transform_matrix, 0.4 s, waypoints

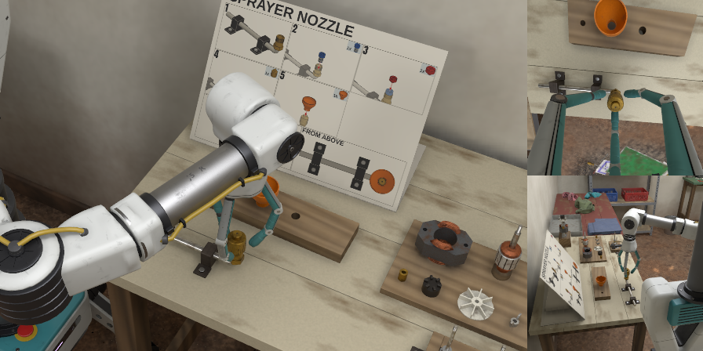R 542 18 80, 0 0 -100, 90 -44 0, 41, tips 0 -27 200, 23 13 199, -23 13 200. Camera 890 -743 1123, -26 64 -73, 91 42 5
matrix: 0.441 0.898 0.000 0.542 0.898 -0.441 -0.004 0.018 -0.004 0.002 -1.000 0.080; gripper: 0.041; thumb: 0.000 -0.027 0.200; index: 0.023 0.013 0.199; middle: -0.023 0.013 0.200

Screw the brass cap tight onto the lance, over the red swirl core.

matrix: -0.407 0.914 0.002 0.542 0.914 0.407 -0.001 0.018 -0.002 0.001 -1.000 0.080; gripper: 0.031; thumb: 0.000 -0.022 0.200; index: 0.019 0.011 0.199; middle: -0.018 0.011 0.200
